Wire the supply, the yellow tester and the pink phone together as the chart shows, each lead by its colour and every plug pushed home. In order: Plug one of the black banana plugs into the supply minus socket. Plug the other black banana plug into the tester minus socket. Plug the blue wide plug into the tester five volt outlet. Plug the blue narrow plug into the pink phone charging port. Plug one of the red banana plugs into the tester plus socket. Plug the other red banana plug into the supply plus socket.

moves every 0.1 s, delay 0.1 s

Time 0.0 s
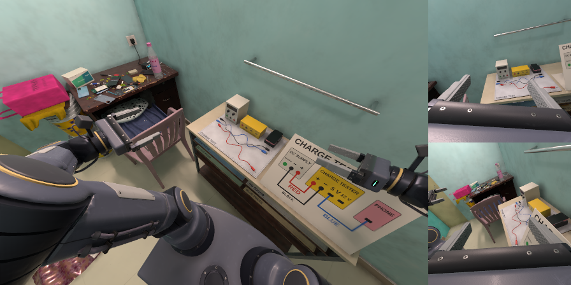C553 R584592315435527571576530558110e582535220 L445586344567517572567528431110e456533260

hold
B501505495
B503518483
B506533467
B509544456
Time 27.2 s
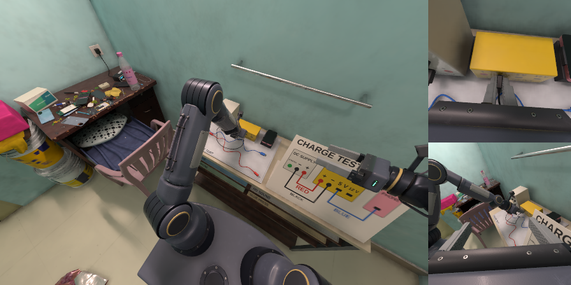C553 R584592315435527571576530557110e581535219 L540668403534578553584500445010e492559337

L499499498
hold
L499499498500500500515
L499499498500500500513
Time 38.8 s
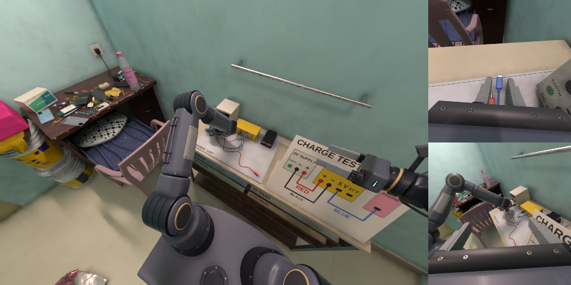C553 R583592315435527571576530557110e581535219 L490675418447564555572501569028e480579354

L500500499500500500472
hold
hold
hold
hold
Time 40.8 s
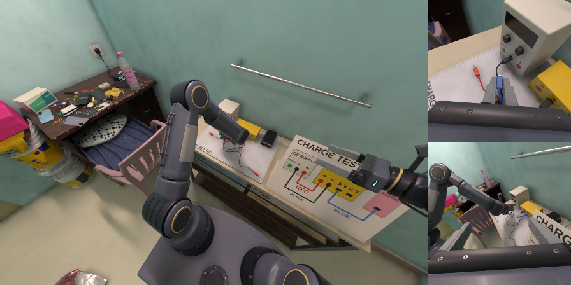C553 R583592315435527571576530558110e581535219 L518662401477564573596501529011e483564344

L556495469500524500500
L555498469500524500500
L556500468500524500500
L557502467500525500500
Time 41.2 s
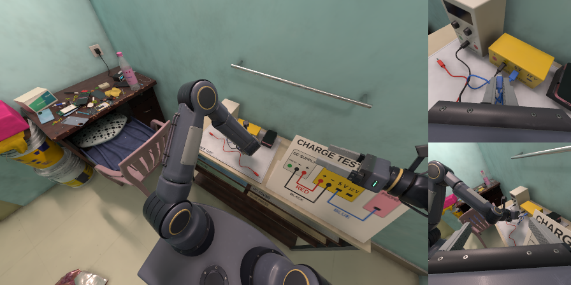C553 R583592315435527571576530557110e581535219 L542660388505564577600501493011e489562341

L554503469500524499500
L549508476500524499500
L541514486500521500500
L527515499499515500500
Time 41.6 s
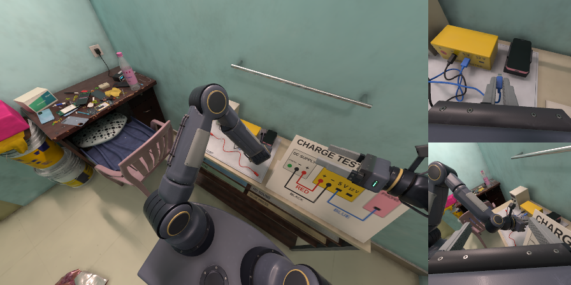C553 R583592315435527571576530557110e581535219 L566662375532564570591501458011e497565340

L514511509499508499500
L505506510500503499500
hold
hold
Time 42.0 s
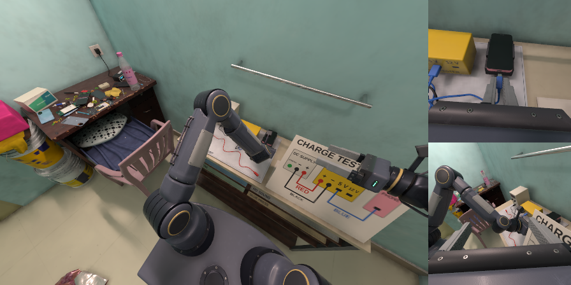C553 R583592315435527571576530557110e581535219 L574667376542565564583500445011e499570343

L499499500500500500500
L499499500
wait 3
L500499501
L500500502
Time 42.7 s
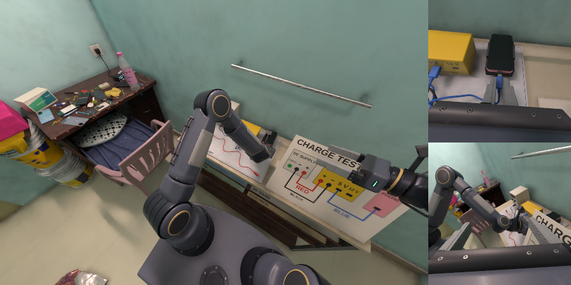C553 R583592315435527571576530557110e581535219 L574667377542564564583501445011e498570343

L501500503
L502499504
L503499505
L503499505
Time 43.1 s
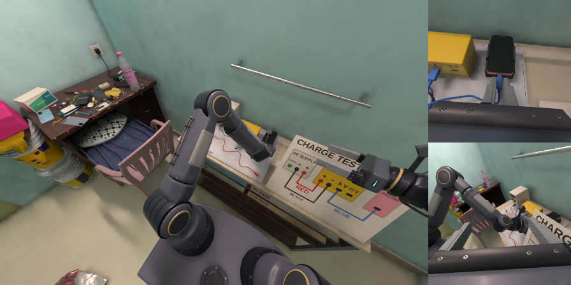C553 R583592315435527571576530557110e581535219 L575667378542565564583501445011e499571343

L503499507
L504499508
hold
hold
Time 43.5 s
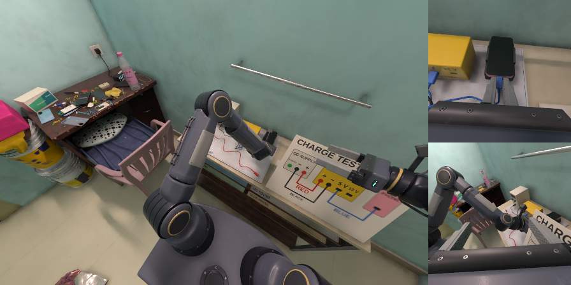C553 R584592315435527571576530557110e581535219 L576667380541565563583501445011e499571344

L500499501
L498499499
L498499498
hold
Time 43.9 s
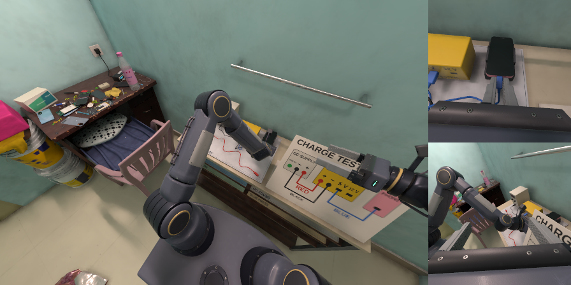C553 R583592315435527571576530557110e581535219 L576667379542565564583500445011e499571343

hold
L499498498500500500514
L499498498500500500513
hold
L498499499
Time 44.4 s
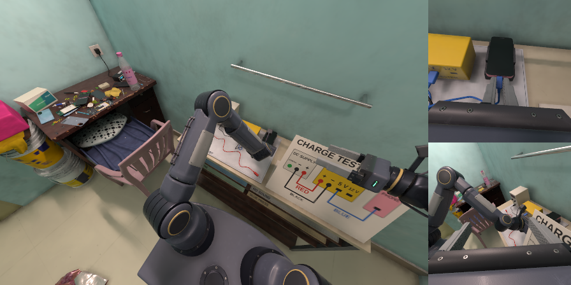C553 R583592315435527571576530557110e581535219 L576667379542564564583500445018e499571343

hold
hold
L498493497
L495480492500501500500
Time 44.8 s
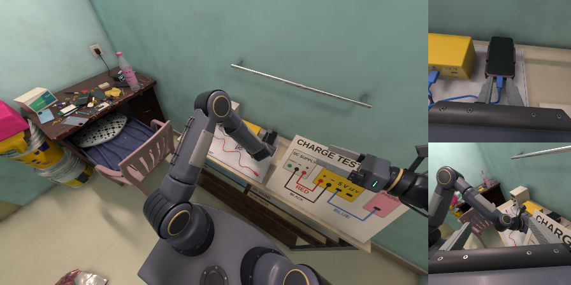C553 R583592315435527571576530557110e581535219 L575667379542564564583501445024e499571343

L492476487500507500500
L490484484500517500500
L488494483500525501500
L488498483500528501500
